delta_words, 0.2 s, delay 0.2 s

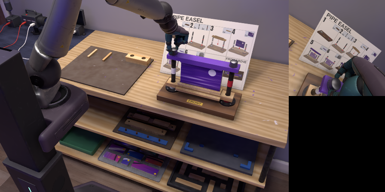R 98 611 1062, 0 100 0, 59 0 80, 18, tips 16 24 124, 15 69 125, 7 45 70, -10 42 61, -21 41 56. Base. Camera 847, -3 63 78, 100 4 0

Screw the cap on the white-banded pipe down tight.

R right 0 tipaway 0 close 10t481508500i518492500m500500499r500500499l500500500 B500500500
